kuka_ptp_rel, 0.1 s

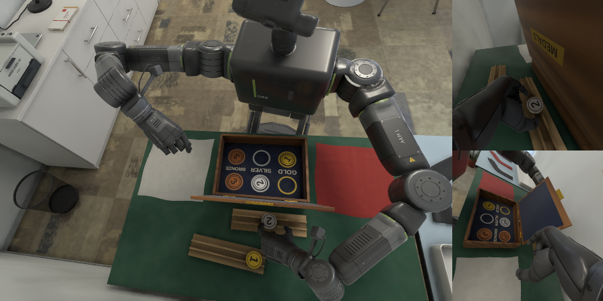R joints 121 74 -80 120 124 -78 -19, 373 -227 251, 0 0 -100, 32 95 0, 39, tips 15 9 124, 15 84 125, 6 44 74, -10 40 66, -21 39 60. L joints 94 34 -92 71 137 -77 -38, 492 96 64, -57 -11 -82, -19 98 0, 38, tips 15 -10 125, 15 -83 125, 6 -43 74, -10 -41 66, -21 -39 59. Torso joints 173. Base. Camera 606 68 835, -38 -23 -89, -31 94 -11

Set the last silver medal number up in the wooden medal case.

R: GRIP(39.5)
L: PTP_REL {A1 -0.49, A2 -0.03, A3 -0.06, A4 0.86, A5 -0.38, A6 0.95, A7 0.33}
L: GRIP(38.3)
